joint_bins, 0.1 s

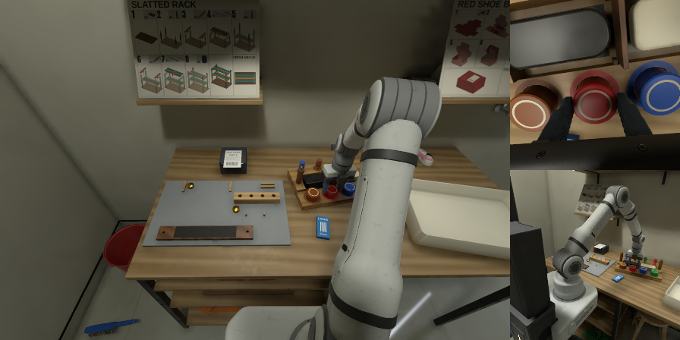R joints 17 40 100 0 40 -24, 589 -158 64, 0 0 -100, 13 -99 0, 51. Torso joints 498. Base. Head 0 44. Camera 6 150 733, 72 0 -69, 0 -100 0

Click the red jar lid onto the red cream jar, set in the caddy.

128 128 128 128 128 128 142 128 128 128 128 128 128
